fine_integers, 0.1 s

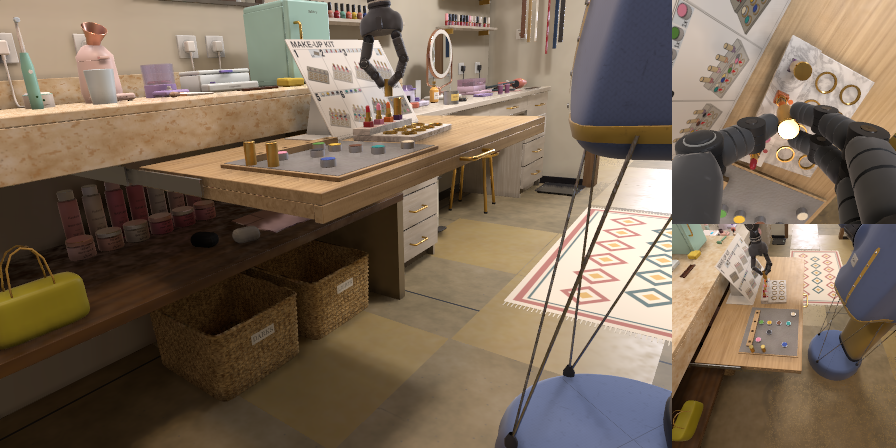R 628 -252 961, -7 -1 -100, -97 -25 7, 9, tips 0 -16 176, 15 15 178, -15 15 177. Base. Camera 164 985 987, 44 -84 -31, -89 -44 -7
62822,-25237,96131,24399,-18977,-747,858,0,-1609,17631,1517,1511,17826,-1517,1486,17742,0,0,0

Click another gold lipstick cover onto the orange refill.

62858,-25211,95658,24352,-18951,-687,41,0,145,16893,1517,12,17222,-1517,178,17230,1,2,0
